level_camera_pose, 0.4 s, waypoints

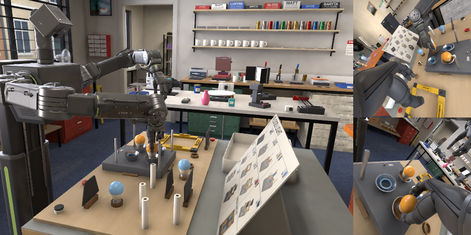R -83 368 937, 0 100 0, -9 0 100, 45, tips 13 10 104, 20 68 105, 6 68 105, -8 34 56, -18 33 50. L -73 227 1214, 0 100 0, -54 0 84, 49, tips 13 -9 104, 20 -70 105, 5 -70 106, -8 -34 55, -18 -32 50. Base. Camera 476, 1 26 97, 100 -3 0
R479592484500600500491500600045t500500500i500500500m500500500r500500500l500500500 L482557554500600500446500584049t500500500i500500500m500500500r500500500l500500500 B500500500

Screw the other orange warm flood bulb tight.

R479592484500600500494500600025i500492500m500499500 L482557554500600499446500584049
